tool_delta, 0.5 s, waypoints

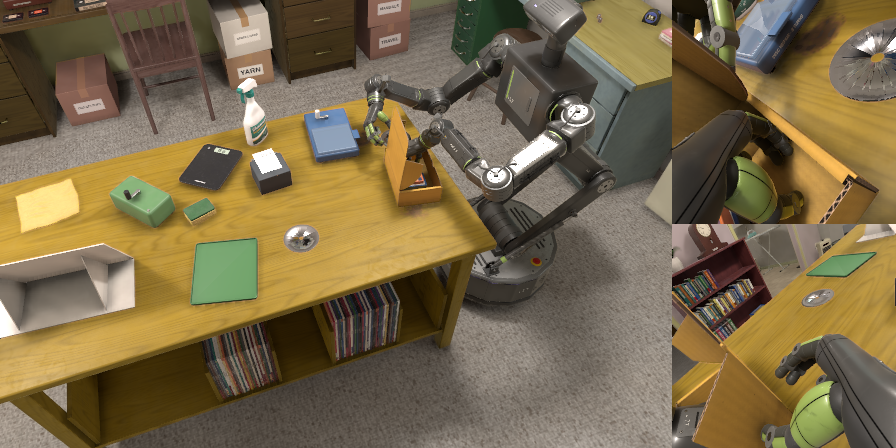R 146 1238 1454, 56 51 -65, -76 0 -65, 50, tips 13 12 124, 24 77 125, 7 77 125, -10 41 66, -21 39 60. L 224 1347 1428, 0 100 -3, 97 0 -23, 36, tips 13 -21 124, 24 -74 125, 6 -71 125, -10 -40 66, -21 -39 60. Base. Camera 2125, -2 76 65, 100 3 0

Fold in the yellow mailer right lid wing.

R509515511499500500485t505505500i500500500m500500500r500500501l500500500 L498504514498499499485t503497500i500503501m500500500r500500499l500500500 B500500500
